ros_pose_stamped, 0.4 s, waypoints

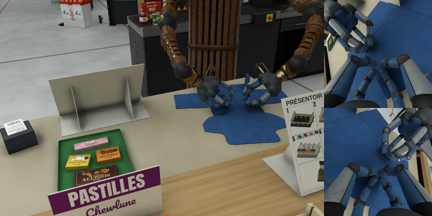R 760 139 47, -21 74 -63, 96 27 0, 13, tips 0 -19 173, 14 0 170, 0 13 170, -13 0 170. L 733 231 47, 21 -74 -63, -96 -27 0, 22, tips 0 22 174, 18 0 172, 0 -19 172, -19 0 172. Base. Camera 2055 139 735, -85 -22 -49, -23 97 -5
right_pose: {position: {x: 0.7598, y: 0.1391, z: 0.0470}, orientation: {x: -0.546, y: -0.721, z: -0.259, w: 0.340}}
right_gripper: {position: 0.0126}
right_thumb: {thumb_x: 0.0000, thumb_y: -0.0189, thumb_z: 0.1727}
right_index: {index_x: 0.0137, index_y: 0.0000, index_z: 0.1704}
right_middle: {middle_x: 0.0001, middle_y: 0.0133, middle_z: 0.1704}
right_ring: {ring_x: -0.0134, ring_y: 0.0003, ring_z: 0.1699}
left_pose: {position: {x: 0.7327, y: 0.2309, z: 0.0468}, orientation: {x: 0.721, y: -0.544, z: 0.342, w: 0.259}}
left_gripper: {position: 0.0221}
left_thumb: {thumb_x: 0.0000, thumb_y: 0.0222, thumb_z: 0.1743}
left_index: {index_x: 0.0184, index_y: -0.0001, index_z: 0.1719}
left_middle: {middle_x: -0.0001, middle_y: -0.0194, middle_z: 0.1724}
left_ring: {ring_x: -0.0186, ring_y: 0.0001, ring_z: 0.1722}
base: {forward: 0.0000, left: 0.0000, turn_left: 0.000}

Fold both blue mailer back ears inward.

right_pose: {position: {x: 0.7594, y: 0.1391, z: 0.0471}, orientation: {x: -0.546, y: -0.721, z: -0.259, w: 0.340}}
right_gripper: {position: 0.0400}
right_thumb: {thumb_x: 0.0000, thumb_y: -0.0296, thumb_z: 0.1791}
right_index: {index_x: 0.0296, index_y: 0.0000, index_z: 0.1787}
right_middle: {middle_x: 0.0000, middle_y: 0.0301, middle_z: 0.1787}
right_ring: {ring_x: -0.0409, ring_y: 0.0001, ring_z: 0.1827}
left_pose: {position: {x: 0.7326, y: 0.2307, z: 0.0471}, orientation: {x: 0.721, y: -0.544, z: 0.342, w: 0.259}}
left_gripper: {position: 0.0374}
left_thumb: {thumb_x: 0.0000, thumb_y: 0.0300, thumb_z: 0.1786}
left_index: {index_x: 0.0297, index_y: -0.0001, index_z: 0.1791}
left_middle: {middle_x: -0.0001, middle_y: -0.0298, middle_z: 0.1787}
left_ring: {ring_x: -0.0334, ring_y: 0.0001, ring_z: 0.1800}
